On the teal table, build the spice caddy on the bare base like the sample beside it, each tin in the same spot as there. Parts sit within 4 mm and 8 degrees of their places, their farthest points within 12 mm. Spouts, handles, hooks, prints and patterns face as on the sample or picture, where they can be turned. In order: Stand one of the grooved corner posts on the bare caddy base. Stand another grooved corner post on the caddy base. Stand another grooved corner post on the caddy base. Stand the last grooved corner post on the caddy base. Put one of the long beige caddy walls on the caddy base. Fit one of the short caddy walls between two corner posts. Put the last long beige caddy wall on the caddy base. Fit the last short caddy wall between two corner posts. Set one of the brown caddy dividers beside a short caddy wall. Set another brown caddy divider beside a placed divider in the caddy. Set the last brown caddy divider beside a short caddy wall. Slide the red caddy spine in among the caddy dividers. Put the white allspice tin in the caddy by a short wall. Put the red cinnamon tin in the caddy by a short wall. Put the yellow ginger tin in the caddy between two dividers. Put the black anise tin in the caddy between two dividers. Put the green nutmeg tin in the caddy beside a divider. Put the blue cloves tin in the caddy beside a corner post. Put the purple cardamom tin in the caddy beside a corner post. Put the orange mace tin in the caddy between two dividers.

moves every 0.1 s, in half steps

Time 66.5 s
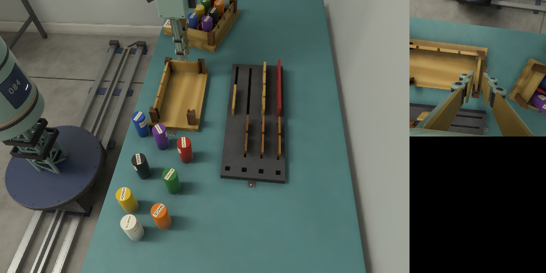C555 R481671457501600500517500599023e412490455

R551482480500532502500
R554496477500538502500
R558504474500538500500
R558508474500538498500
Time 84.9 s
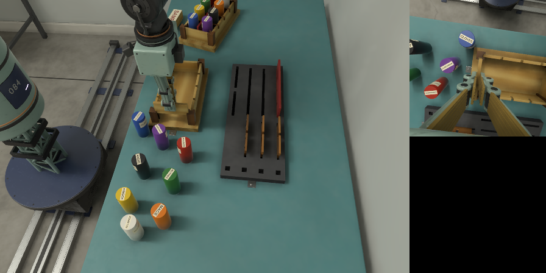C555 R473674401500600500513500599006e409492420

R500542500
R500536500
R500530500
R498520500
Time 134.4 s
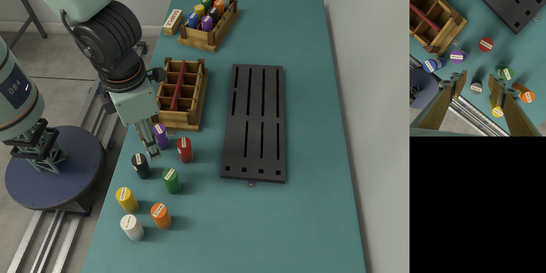C555 R462667359500600501542501409059e398490397

R479504400496536501500
R479502400496536501500
R480504398496538501500
R478504398498538500500
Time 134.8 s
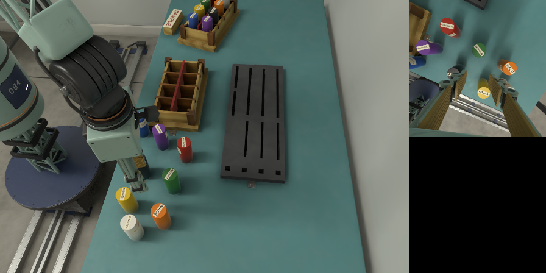C555 R457667337500600501515501401059e395494384

R479504402498536499500
R480504406496534499500
R484504422496528501500
R488502439496522501500
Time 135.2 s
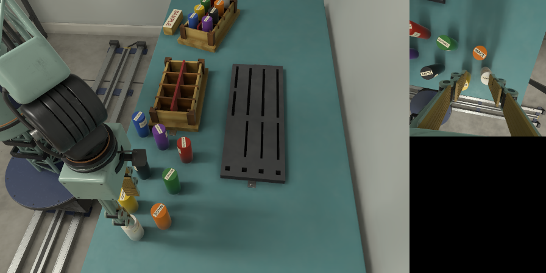C555 R454668318500600501491502400059e392499373

R492502457496516501500
R495502468496512501500
R496502482
hold
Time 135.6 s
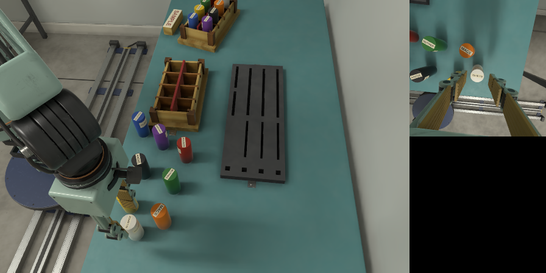C555 R452668313500600501484501401059e391501369

hold
hold
R500510502
R500522502500502500500
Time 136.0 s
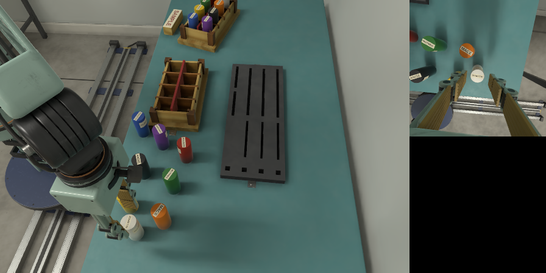C555 R453670313500600500484500401059e391501369

R500536500
R500540500
R500534500
R500522500
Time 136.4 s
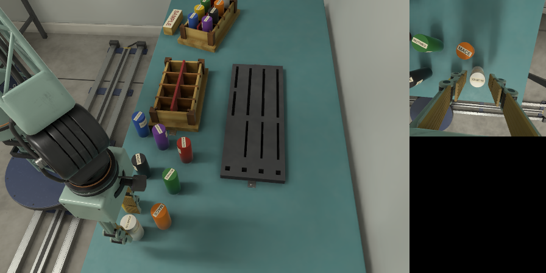C555 R453677313499600500483500401059e394505367

R500508500
hold
hold
R500500500500500500475
hold
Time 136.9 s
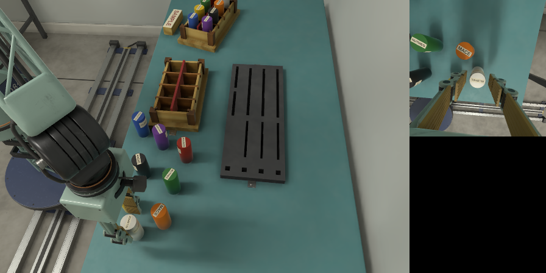C555 R453678313500600500483500401059e394506367

hold
hold
hold
hold
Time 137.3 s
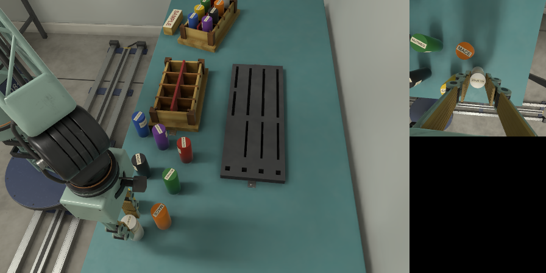C555 R453678313500600500483500401038e394506367

hold
R500500500500500500494
hold
hold
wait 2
